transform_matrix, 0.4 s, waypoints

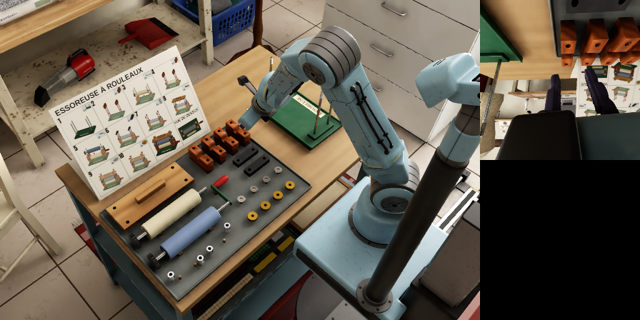R 528 36 126, 47 0 -88, -16 98 -8, 35. Base. Camera -168 756 1168, 45 -43 -78, -69 -72 0
matrix: -0.869 -0.157 0.468 0.528 -0.178 0.984 -0.001 0.036 -0.461 -0.084 -0.883 0.126; gripper: 0.035
base: 0.000 0.000 0.000

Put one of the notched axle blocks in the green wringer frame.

matrix: -0.866 0.003 0.500 0.536 0.001 1.000 -0.003 0.041 -0.500 -0.001 -0.866 0.109; gripper: 0.036
